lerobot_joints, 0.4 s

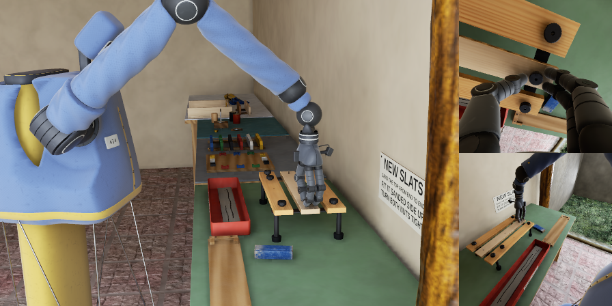R joints 132 8 -146 98 -37 36 -125, 811 -61 141, -1 0 -100, 51 -86 0, 29, tips 0 -27 176, 15 25 178, -15 25 178. Torso joints 599. Base. Camera 925 -1608 650, -22 95 -23, 97 22 -3
{"j1.pos": 132.3, "j2.pos": 8.0, "j3.pos": -146.1, "j4.pos": 97.7, "j5.pos": -37.3, "j6.pos": 36.0, "j7.pos": -125.0, "grip.pos": 19, "thumb_x.pos": 0.0, "thumb_y.pos": -26.6, "thumb_z.pos": 176.4, "index_x.pos": 15.2, "index_y.pos": 25.1, "index_z.pos": 178.3, "middle_x.pos": -15.2, "middle_y.pos": 24.8, "middle_z.pos": 178.1, "t1.pos": 598.7, "forward.pos": 0.0, "left.pos": 0.0, "turn_left.pos": 0.0}

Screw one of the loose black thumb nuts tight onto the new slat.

{"j1.pos": 132.4, "j2.pos": 8.1, "j3.pos": -146.3, "j4.pos": 98.1, "j5.pos": -36.7, "j6.pos": 35.7, "j7.pos": -153.2, "grip.pos": 9, "thumb_x.pos": 0.0, "thumb_y.pos": -21.4, "thumb_z.pos": 176.5, "index_x.pos": 15.2, "index_y.pos": 15.3, "index_z.pos": 178.4, "middle_x.pos": -15.2, "middle_y.pos": 16.5, "middle_z.pos": 178.1, "t1.pos": 598.4, "forward.pos": 0.0, "left.pos": 0.0, "turn_left.pos": 0.0}
